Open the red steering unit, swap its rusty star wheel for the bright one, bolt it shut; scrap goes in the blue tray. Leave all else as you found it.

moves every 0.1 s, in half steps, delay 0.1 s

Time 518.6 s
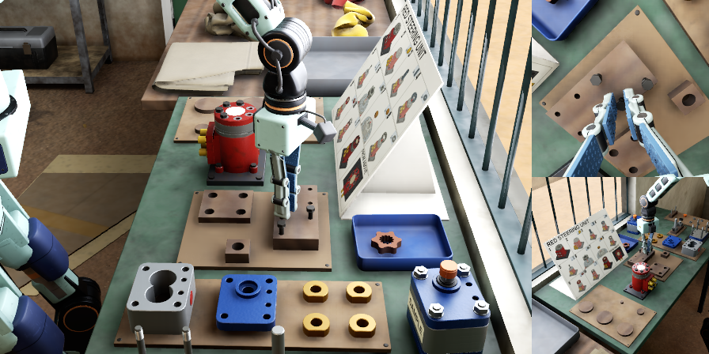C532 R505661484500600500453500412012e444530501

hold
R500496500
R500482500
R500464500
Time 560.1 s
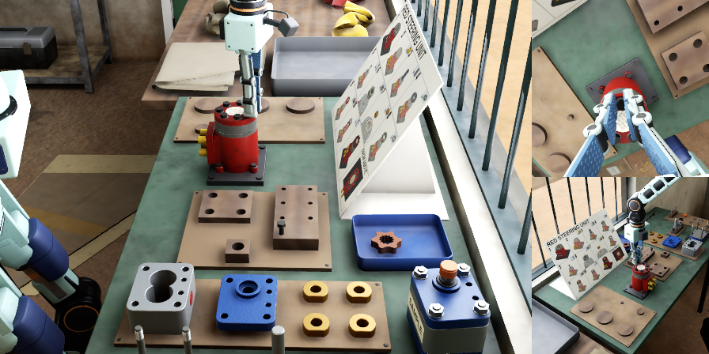C532 R491640535500600500461501408012e423514521

R503500503500452500507
R502500504500406500500
R499500507500384500500
R499500507500384500500
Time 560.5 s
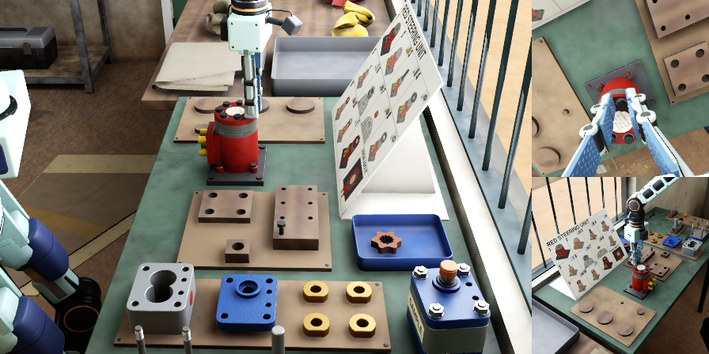C532 R491640535500600500505500400019e424514518

R497500506500382500500
R496500504500380500500
R493500504500382500500
R494500503500382500500
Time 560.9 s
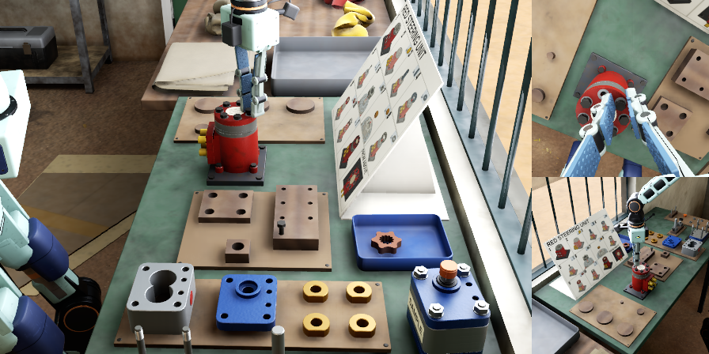C532 R490640537500600500587500451019e426514512

R494500500500382500500
R494500500501396501490
R499500501501482501500
R503500500500570500500
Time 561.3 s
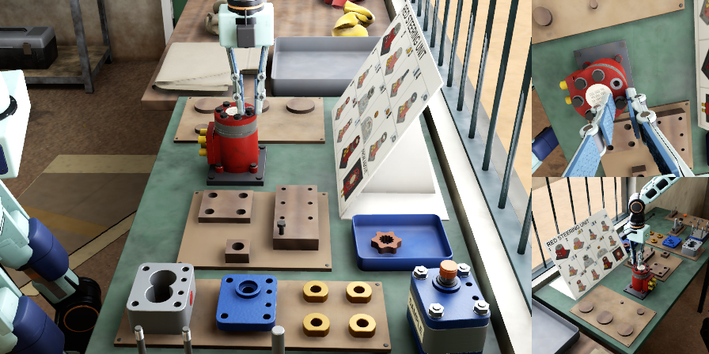C532 R489640537500600500599500513015e427514507

R508500500500612500500
R508500500500618500495
R510500498499618499495
R508500497499620499500
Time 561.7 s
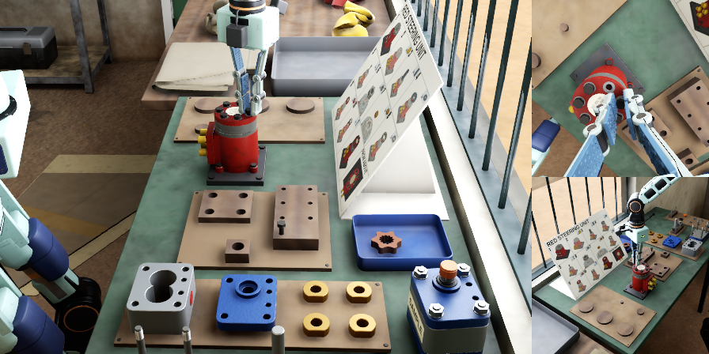C532 R490640537499600500571501429012e426514513

R507500496499622499500e488498536
R507500496499620499500e488500536
R505500494499618499500e490500531
R504500493499610499500e489500529
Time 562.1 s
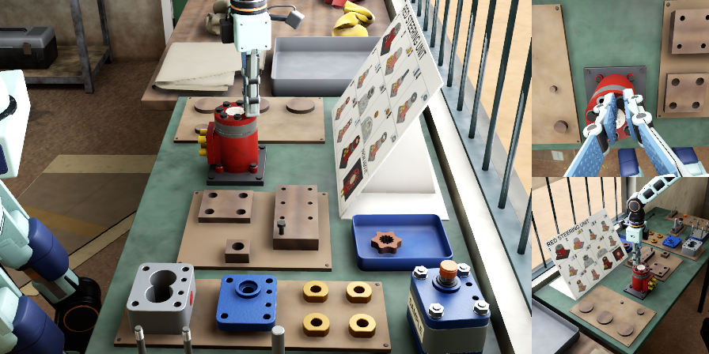C532 R490640535499600500489500401012e424514520

R504500496499572499500
R506500497499516499510
R506500500499454499507
R506500503500406497500
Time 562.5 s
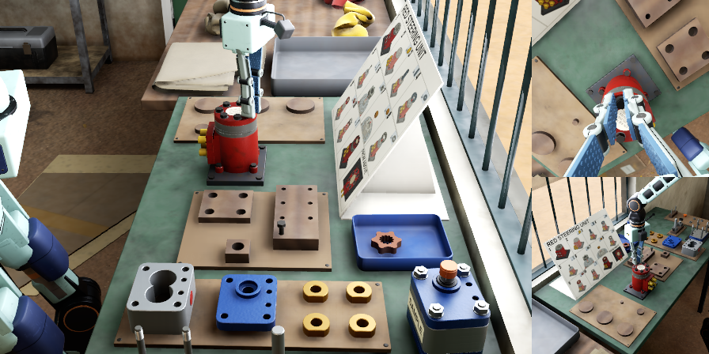C532 R491640535500600500465500406015e423514521

R500500506501386499500
R499498507500382500500
R499498507500380500500
R497500506500382500500
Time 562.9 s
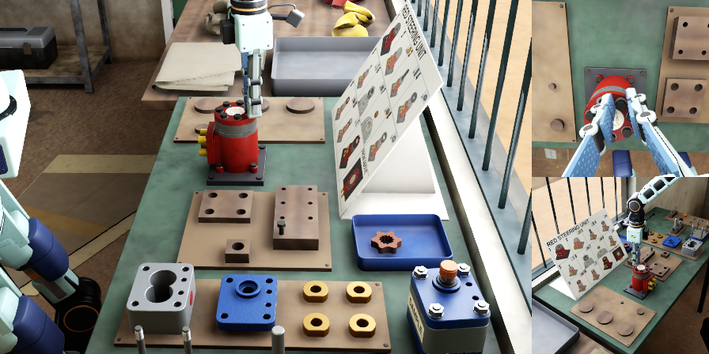C532 R491640536500600500548500412019e425514515

R494500503500382500500
R493500502500380500500
R493500502500382500500
R494500500500396500489
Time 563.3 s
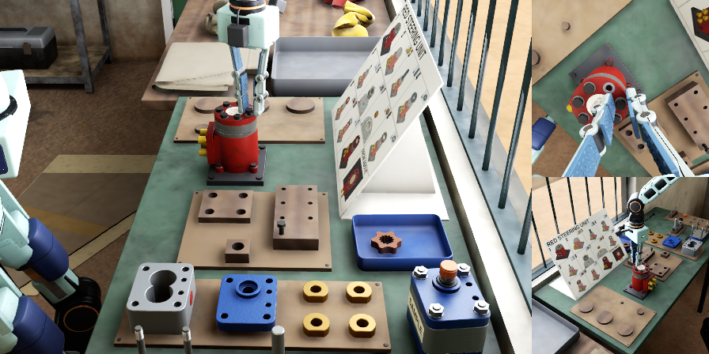C532 R489640537500600500600500493019e426514509

R499500499500482500500
R503502500500572500500
R508500500500612500500
R508500500500620500500
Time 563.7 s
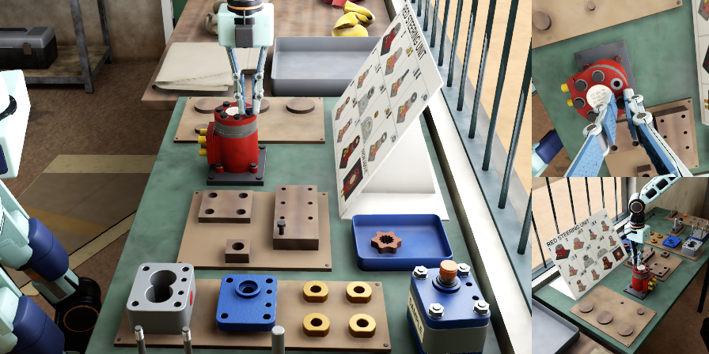C532 R489640537499600500595501468012e426514511

R508500497500622500495
R508500497499620499500
R507500496499620499500
R505500494499620499500
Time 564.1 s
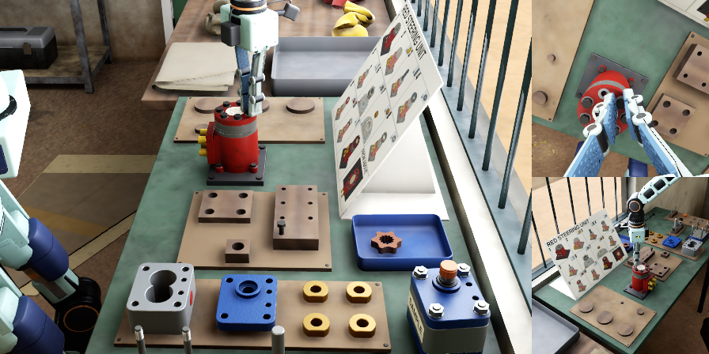C532 R490640536499600500544500410012e425514517

R504500493499622499500
R504500493499612499500
R504500496500572500500
R504500498500518500510
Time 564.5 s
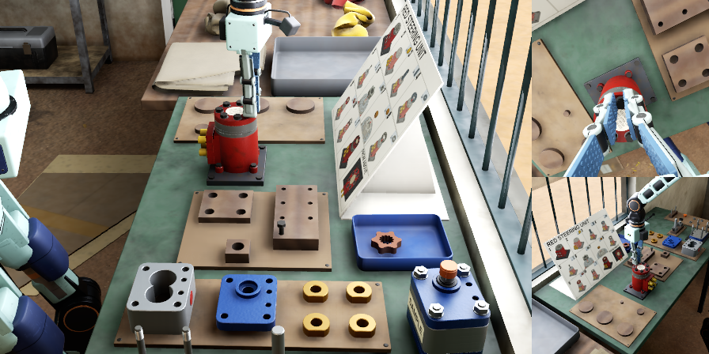C532 R490640535500600500463500407012e423514522

R504500501499456499507
R506500503500408497500
R502500507501386499500
R500498506500382500500
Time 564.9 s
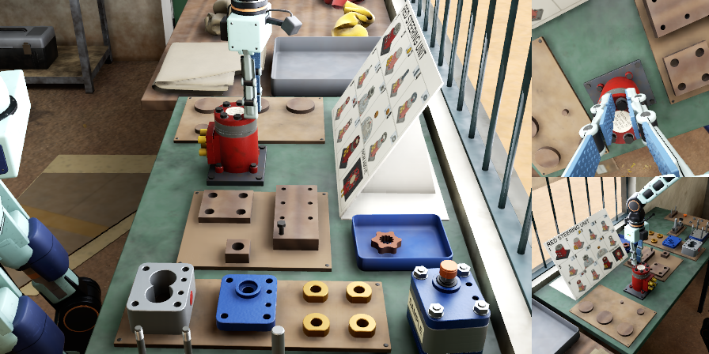C532 R491640536500600500516500401019e424514518

R497498506500382500500
R495500506500382500500
R494500503500380500500
R494500503500382500500
